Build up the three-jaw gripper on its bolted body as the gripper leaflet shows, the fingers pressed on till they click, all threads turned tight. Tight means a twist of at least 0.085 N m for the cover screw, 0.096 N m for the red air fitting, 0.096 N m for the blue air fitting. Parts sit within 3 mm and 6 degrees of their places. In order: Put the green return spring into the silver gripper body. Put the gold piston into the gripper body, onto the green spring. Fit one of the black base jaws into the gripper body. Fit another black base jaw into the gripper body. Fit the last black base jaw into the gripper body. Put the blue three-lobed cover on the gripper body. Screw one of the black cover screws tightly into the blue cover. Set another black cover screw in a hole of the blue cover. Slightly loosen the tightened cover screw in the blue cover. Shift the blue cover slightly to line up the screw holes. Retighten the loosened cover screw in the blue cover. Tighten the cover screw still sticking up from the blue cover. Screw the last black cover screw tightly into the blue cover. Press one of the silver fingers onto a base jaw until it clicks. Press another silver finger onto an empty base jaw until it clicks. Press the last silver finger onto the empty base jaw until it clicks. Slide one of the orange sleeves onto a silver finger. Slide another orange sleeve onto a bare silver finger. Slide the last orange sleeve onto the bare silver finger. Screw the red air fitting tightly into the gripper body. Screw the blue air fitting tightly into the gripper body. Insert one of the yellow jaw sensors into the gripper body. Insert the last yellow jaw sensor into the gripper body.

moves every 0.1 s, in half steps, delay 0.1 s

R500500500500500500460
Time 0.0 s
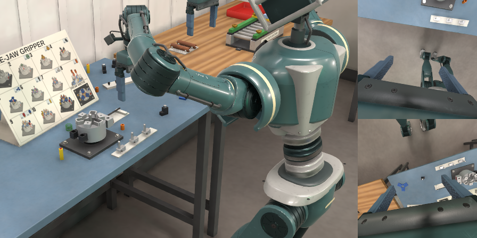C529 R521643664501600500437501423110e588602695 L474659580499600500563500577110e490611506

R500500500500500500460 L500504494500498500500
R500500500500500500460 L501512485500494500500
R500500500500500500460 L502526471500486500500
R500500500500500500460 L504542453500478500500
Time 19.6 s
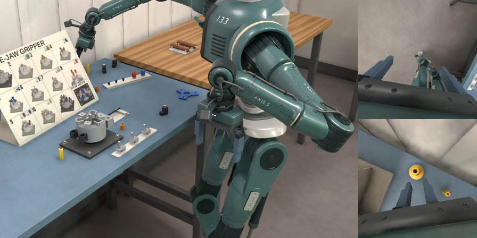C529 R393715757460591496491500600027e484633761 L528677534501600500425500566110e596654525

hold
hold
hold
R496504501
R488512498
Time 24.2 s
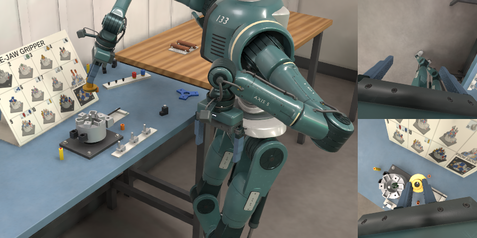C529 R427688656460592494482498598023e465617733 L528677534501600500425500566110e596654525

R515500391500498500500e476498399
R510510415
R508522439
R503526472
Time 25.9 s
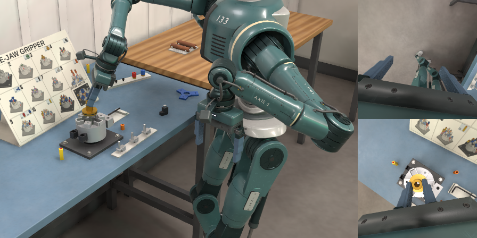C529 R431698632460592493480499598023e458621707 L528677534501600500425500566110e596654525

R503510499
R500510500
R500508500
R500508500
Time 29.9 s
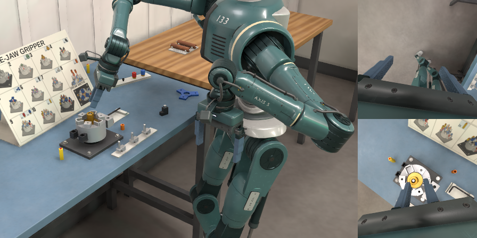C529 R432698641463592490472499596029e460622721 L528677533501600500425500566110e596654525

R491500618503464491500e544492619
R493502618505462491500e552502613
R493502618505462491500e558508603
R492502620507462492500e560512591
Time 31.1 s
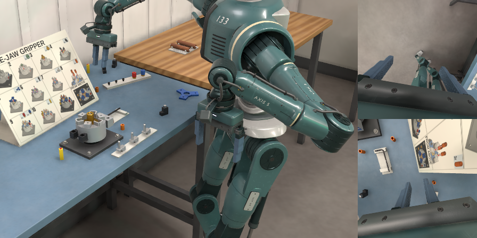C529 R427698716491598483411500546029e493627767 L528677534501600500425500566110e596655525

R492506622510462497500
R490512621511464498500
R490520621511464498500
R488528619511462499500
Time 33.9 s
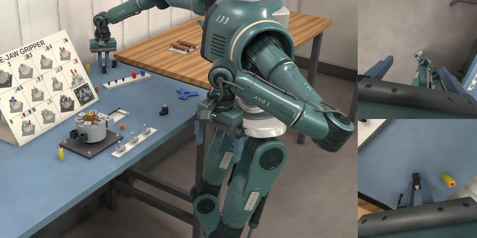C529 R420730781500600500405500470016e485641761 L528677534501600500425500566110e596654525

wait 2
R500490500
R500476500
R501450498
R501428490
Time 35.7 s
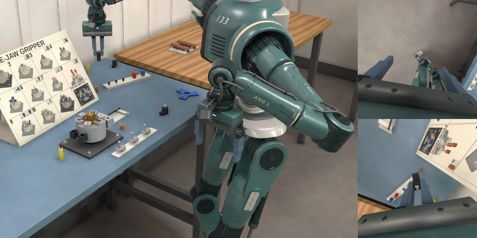C529 R425692722500600500401500485015e487623763 L528677534501600500425500566110e596654525

R509500370498508499500
R509500370498510499500
R508498372499510502500e446482424
R510500372499510502500e448482417
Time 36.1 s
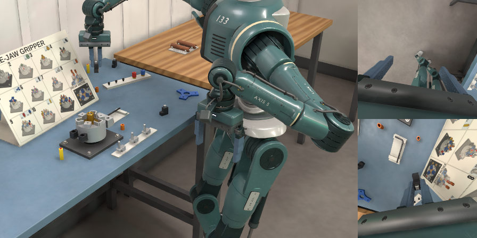C529 R427692694500600501400500492015e475620750 L528677534501600500425500566110e596654525

R510500372498510499500e451488409
R510504372498510499500
R510508374498510499500
R510512381500510500500
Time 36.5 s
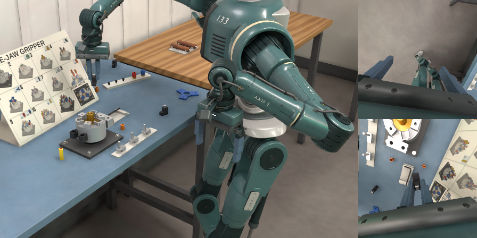C529 R430692666500600500400500500015e464617730 L528677534501600500425500566110e596654525

R508516399500508500500
R505520419499506502500
R504520451
R501518479
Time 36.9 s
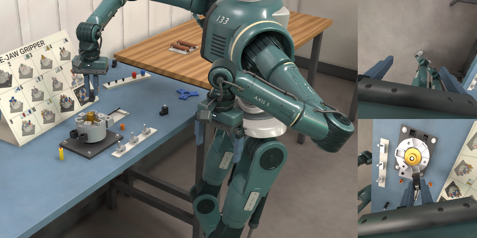C529 R431696643500600501400500506015e459620710 L528677534501600500425500566110e596654525

R499512496
hold
hold
R500500500
R500504500
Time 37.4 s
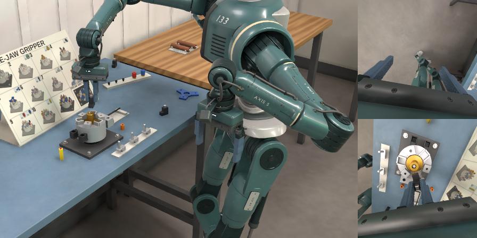C529 R432698641500600500400500507015e458621708 L528677534501600500425500566110e596654525

R499508502501500498500
R501510504
R501510503
R499510502
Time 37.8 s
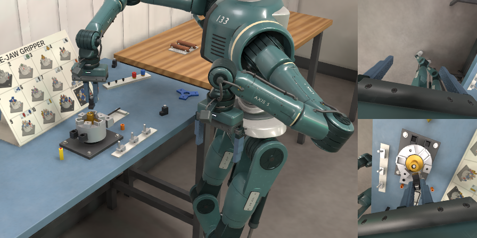C529 R432700641501600501400501507015e458622708 L528677534501600500425500566110e596654525

R500510500
R500510500
R501510498
R499510497
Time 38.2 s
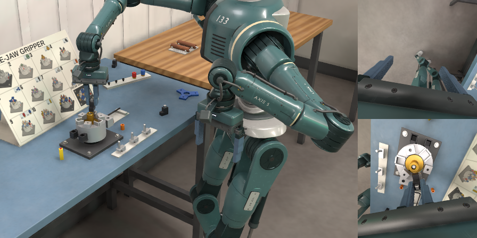C529 R432702641501600501400501507015e458623708 L528677534501600500425500566110e596654525

R499510497
R501510498
R502512501
R500512500
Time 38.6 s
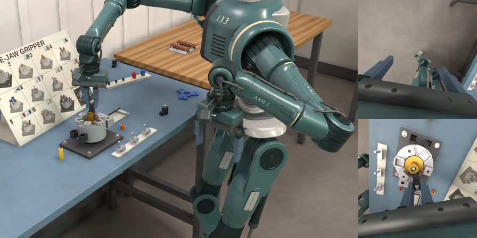C529 R432705641501600501400501507015e458625707 L528677534501600500425500566110e596654525

R500510500
R500510500
R500510500
R500512500e501500498
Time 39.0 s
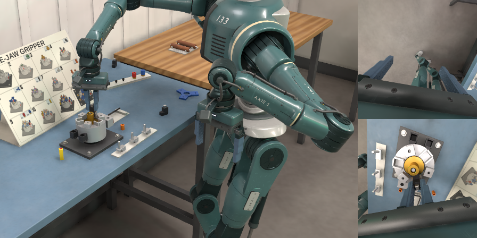C529 R432707641501600501400501507015e457626706 L528677534501600500425500566110e596654525

R500510500e501498498
R500504500
R500504500
hold
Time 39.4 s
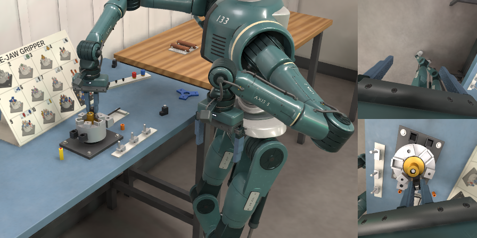C529 R432709641500600501400500507015e457626706 L528677534500600500425500566110e596654525

hold
R500500500
hold
hold
hold
R500500500500500500510
R500500500500500500507
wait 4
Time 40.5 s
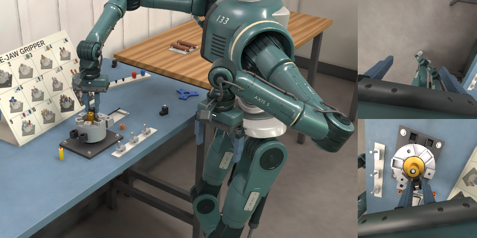C529 R432709641501600501400501507022e457626706 L528677534501600500425500566110e596654525

R500498500
R500488500
R499472502
R501448504498502499500
R500438523
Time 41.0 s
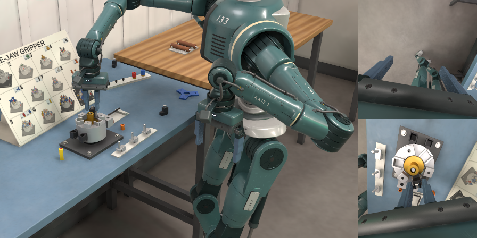C529 R431704641501600500400501507022e458623708 L528677534501600500425500566110e596654525

R500452568
R501476606
R501492625500502500500
R500498629e537494606
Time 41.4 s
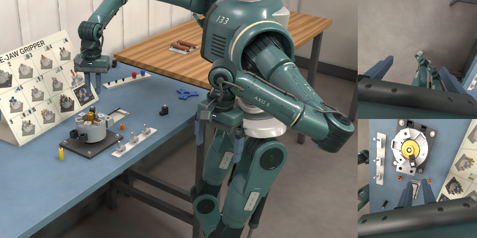C529 R432696658500600500400501508022e462619727 L528677534501600500425500566110e596654525

R500500629503502499500e546494600
R500502627503504499500e550502594
R500502627e557510592
R500500629500502500500e562514585
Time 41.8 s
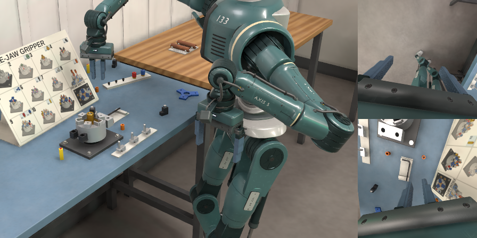C529 R432696686501600500400501510022e474619748 L528677534501600500425500566110e596654525

R500500629e566516578
R502500630500502500500e569518570
R500502629e564520558
R500502629502502501500
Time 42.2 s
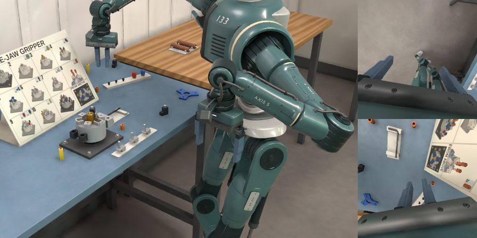C529 R431695710500600499401500511022e485622761 L528677534501600500425500566110e596654525

R500500627502504501500
R500500627
R500504627
R500510627501502498500
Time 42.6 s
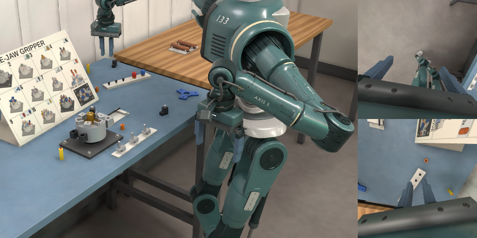C529 R431696739500600500401500513022e499627771 L528677534501600500425500566110e596654525

R500518627
R500526627502502501500
R500534623
R499540620502502501500
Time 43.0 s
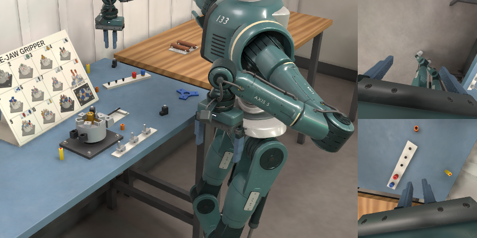C529 R432699766501600499401501514022e505631774 L528677534501600500425500566110e596654525

R498546616502504501500
R499548606
R500544587
R497538563
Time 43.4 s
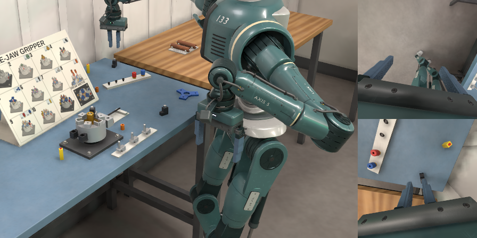C529 R432709791501600499401501516022e501632772 L528677534501600500425500566110e596654525

R495532532
R497524509
R499512502
hold
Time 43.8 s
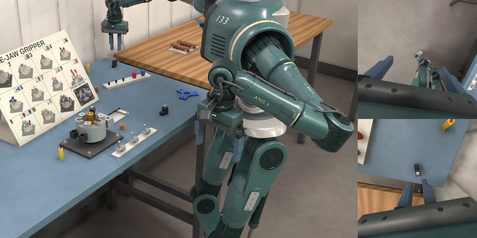C529 R431716800500600500401500516022e495635769 L528677534501600500425500566110e596654525

hold
R498510495500502500506
R495524490
R493546489
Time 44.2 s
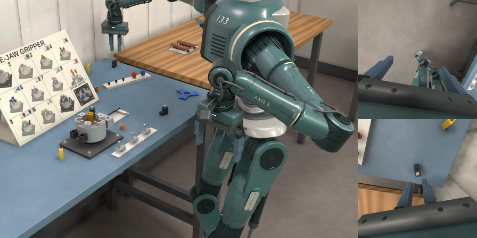C529 R431717800500600500401500517026e495636769 L528677534501600500425500566110e596654525

R493560489
R494552492
R499532497
R500516500
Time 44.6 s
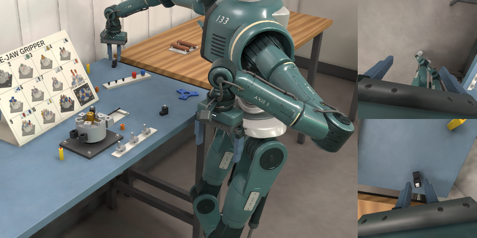C529 R430728797500600500401500517028e490641765 L528677534501600500425500566110e596654525

hold
hold
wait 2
R501500503502500501481
hold
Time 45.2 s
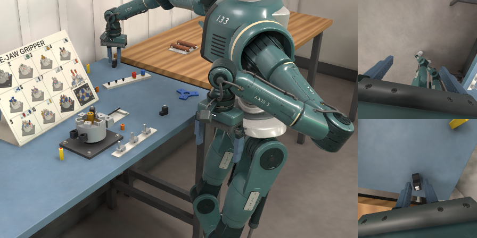C529 R430730797500600500401500517028e489642764 L528677534501600500425500566110e596654525

R500500500500500500500
hold
hold
hold
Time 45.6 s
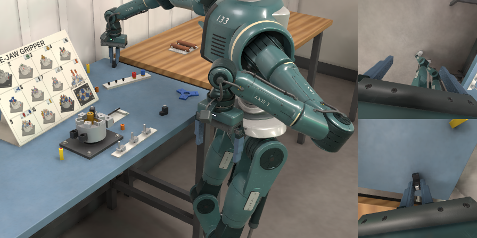C529 R430730798500600500401500517015e489642764 L528677534501600500425500566110e596654525

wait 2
R500490500
R500476500
R501452498
R501430490498502499500
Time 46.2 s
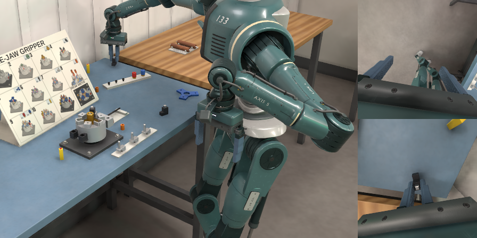C529 R430725797500600500401500517015e492639767 L528677534501600500425500566110e596654525

R502418463498512499500
R502418433500522500500
R503422412500526500500
R503428399498530499500
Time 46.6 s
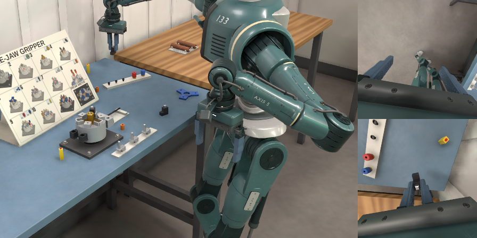C529 R431707785500600500405499530015e503632773 L528677534501600500425500566110e596654525

R502438391498534499500
R502448384498536499500
R504462379498536499500
R505476377499536497500
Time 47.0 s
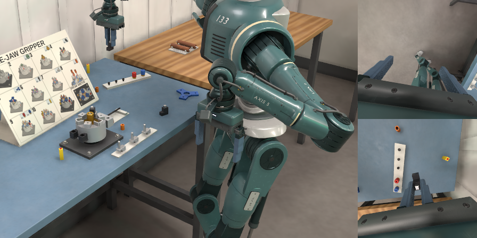C529 R431695760499600500416499554015e506631774 L528677534501600500425500566110e596654525

R503490374499538497500
R502498372498540499500e460484480
R502500372498540499500e455482476
R504498372498538499500e444480466
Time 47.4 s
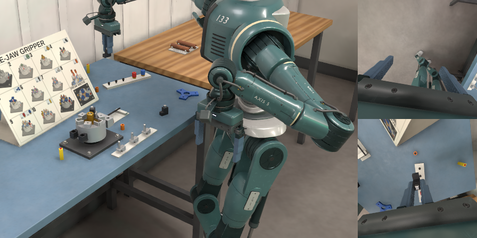C529 R432694736500600500432500573015e500629772 L528677534501600500425500566110e596654525

R505500375500538500500
R503498374500538500500
R503502374498540499500
R503508374498540499500
